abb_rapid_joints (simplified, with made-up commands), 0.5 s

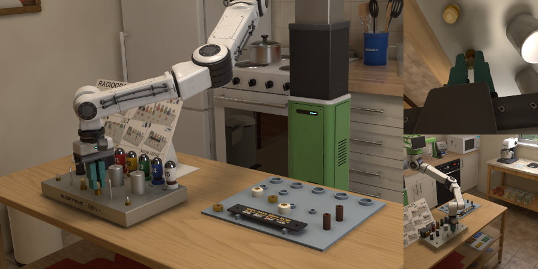R joints -27 66 91 65 -69 -79 61, 877 -107 76, 0 -1 -100, -98 18 0, 13. Torso joints 519. Base. Camera 1754 1078 608, -71 -65 -27, -66 75 -5
MoveAbsJ [-27.3,66.1,90.6,64.7,-68.9,-79.3,61.2], v10, fine, tool0;
g_MoveTo 13.1;
Set_torso [519.1];
Set_base [0.0,0.0,0.0];

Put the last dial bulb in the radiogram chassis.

MoveAbsJ [-27.0,68.8,95.3,64.6,-72.6,-76.3,125.3], v40, fine, tool0;
g_MoveTo 11.0;
Set_base [0.0,-0.1,0.0];
